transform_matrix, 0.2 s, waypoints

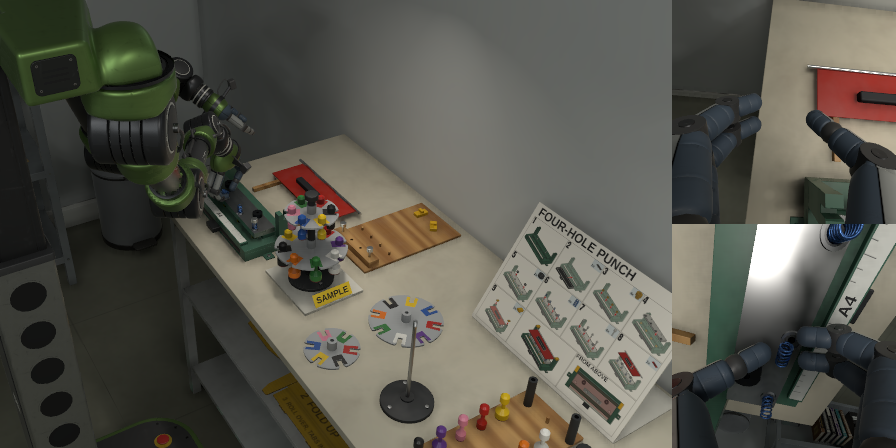R 466 304 862, 0 1 -100, -92 -39 0, 20, tips 0 -19 129, 12 18 130, -12 18 130. L 606 472 946, 70 0 -71, 0 -100 0, 40, tips 0 29 146, 12 -28 146, -12 -28 147. Base. Camera -256 -1315 2038, 45 68 -58, 84 -53 2
right matrix: 0.391 -0.921 -0.002 0.466 -0.921 -0.391 0.010 0.304 -0.010 -0.002 -1.000 0.862; gripper: 0.020; thumb: 0.000 -0.019 0.129; index: 0.012 0.018 0.130; middle: -0.012 0.018 0.130
left matrix: 0.709 -0.001 0.705 0.606 -0.002 -1.000 0.001 0.472 0.705 -0.002 -0.709 0.946; gripper: 0.040; thumb: 0.000 0.029 0.146; index: 0.012 -0.028 0.146; middle: -0.012 -0.028 0.147
base: 0.000 0.000 0.000

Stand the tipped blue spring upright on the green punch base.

right matrix: 0.391 -0.921 0.000 0.466 -0.921 -0.391 -0.001 0.304 0.001 0.000 -1.000 0.859
left matrix: 0.709 -0.001 0.705 0.606 -0.002 -1.000 0.000 0.471 0.705 -0.002 -0.709 0.946; index: 0.012 -0.027 0.147
